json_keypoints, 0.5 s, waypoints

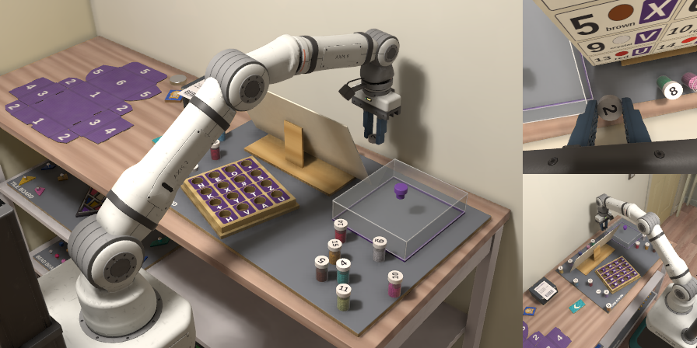R 734 -127 133, -1 -1 -100, 16 99 -1, 27. Base. Camera -397 -885 996, 57 58 -58, 68 -73 -5
{"arm": {"points": [735.1, -126.3, 252.8, 730.5, -150.4, 133.0, 738.0, -103.9, 132.6]}, "base": [0.0, 0.0, 0.000]}

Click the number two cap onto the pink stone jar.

{"arm": {"points": [766.5, -11.4, 232.9, 763.2, -29.4, 113.0, 768.9, 5.5, 112.8]}, "base": [0.2, 0.0, 0.000]}
